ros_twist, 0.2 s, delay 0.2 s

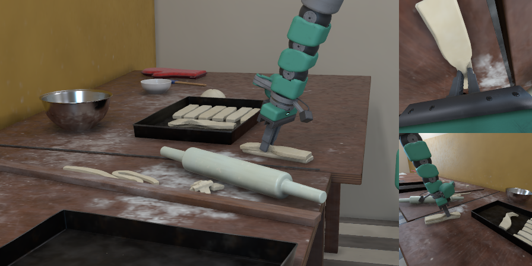R 443 290 26, 32 13 -94, -37 93 0, 11. Camera -888 1278 474, 83 -49 -24, -51 -86 -1

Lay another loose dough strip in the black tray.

twist: {linear: {x: -0.041, y: -0.017, z: 0.136}, angular: {x: 0.03, y: -0.05, z: 0.00}}
gripper: {position: 0.009}
